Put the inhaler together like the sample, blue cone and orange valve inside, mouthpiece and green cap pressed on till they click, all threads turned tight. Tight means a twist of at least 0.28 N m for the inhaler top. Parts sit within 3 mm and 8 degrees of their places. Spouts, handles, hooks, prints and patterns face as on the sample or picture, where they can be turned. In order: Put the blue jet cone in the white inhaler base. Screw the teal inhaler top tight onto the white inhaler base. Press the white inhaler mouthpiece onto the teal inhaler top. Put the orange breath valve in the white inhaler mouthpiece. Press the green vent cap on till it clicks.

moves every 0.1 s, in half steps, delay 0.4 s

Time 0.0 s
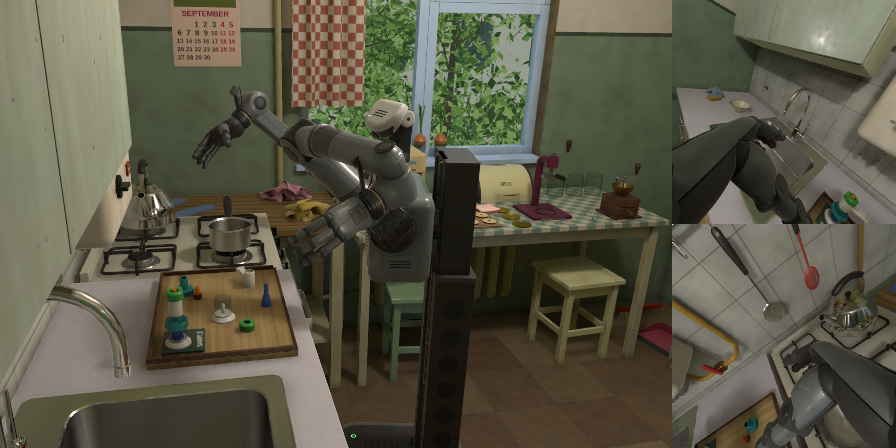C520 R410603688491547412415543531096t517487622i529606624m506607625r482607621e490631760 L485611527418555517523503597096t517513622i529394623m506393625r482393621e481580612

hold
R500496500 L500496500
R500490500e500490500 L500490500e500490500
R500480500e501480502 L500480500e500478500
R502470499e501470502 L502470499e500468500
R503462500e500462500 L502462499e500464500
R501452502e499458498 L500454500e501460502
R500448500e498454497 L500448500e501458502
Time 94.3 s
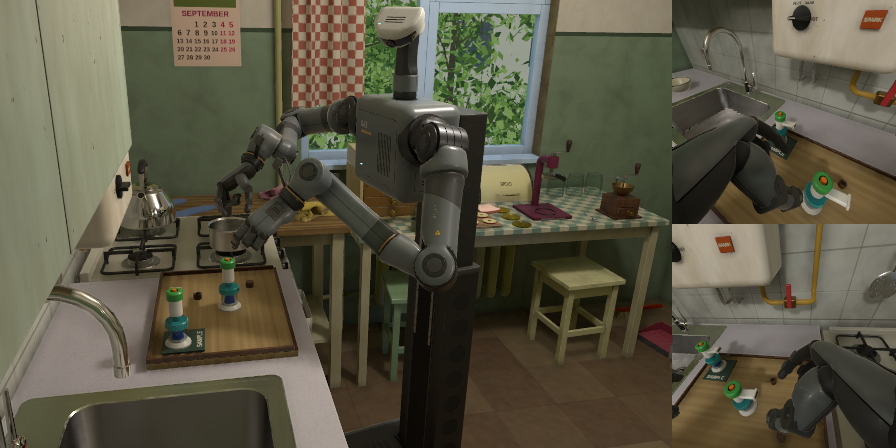C520 R435628625518578440402520496027t517516623i526576625m506544574r487540567e470592745 L450634580457582539553488584032t517487624i526421625m506456575r487459567e556637550

hold
hold
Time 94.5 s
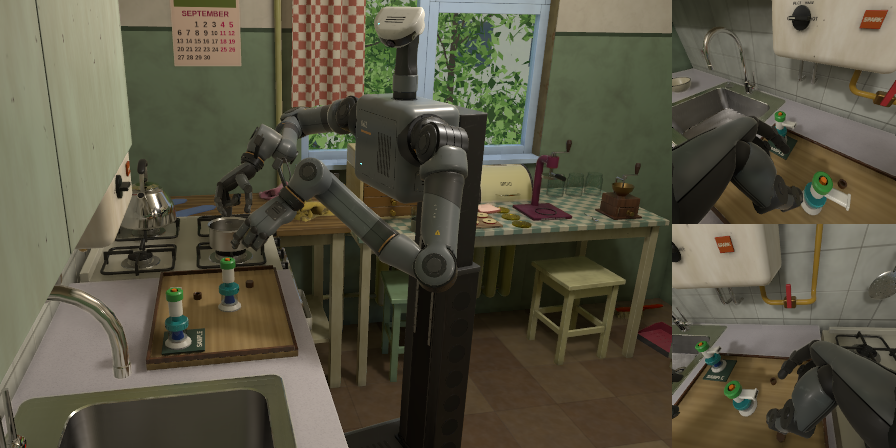C520 R435628625518578440402520496027t517516623i526576625m506544574r487540567e470592745 L450634580457582539553488584032t517487624i526421625m506456575r487459567e556637550

done
